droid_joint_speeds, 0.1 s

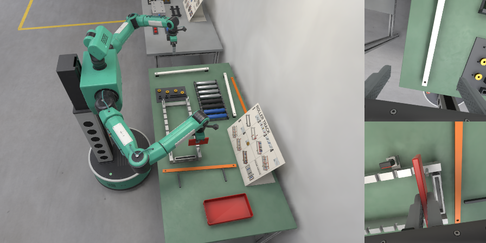R joints 94 69 -85 99 -87 97 -148, 565 -451 178, 1 1 -100, -3 -100 -1, 7. L joints 96 62 -78 105 97 -106 45, 548 357 245, 0 0 -100, 0 -100 0, 110. Torso joints 604. Base. Camera 305 -1172 1350, 13 59 -80, 98 -18 3

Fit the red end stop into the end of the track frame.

[-0.09, 0.55, 0.06, 0.60, 0.01, -0.02, 0.05, 1.00, 0.00, -0.01, 0.00, -0.01, 0.00, 0.00, 0.00, 0.00, 0.000, 0.000, 0.000, 0.00]
